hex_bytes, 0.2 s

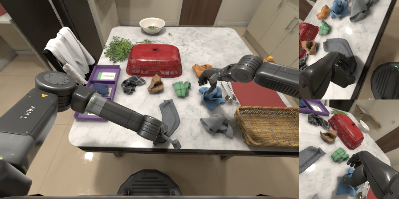R 271 484 436, 0 100 0, -34 0 94, 40, tips 15 20 124, 21 74 125, 4 74 125, -12 75 122, -28 77 109. L 43 622 224, -13 97 -20, -55 -24 -80, 39, tips 15 -20 124, 21 -74 125, 5 -74 125, -13 -74 121, -27 -76 110. Base. Head 0 52. Camera 645, 0 80 60, 100 0 0

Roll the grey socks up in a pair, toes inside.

8008008008008008009618008008008008008008008008008008008008008008008328B08338567FF7D48BE7FF80C8007FD7EC7FF7FD7E97FC8007F08007FF7F4800800800800800800
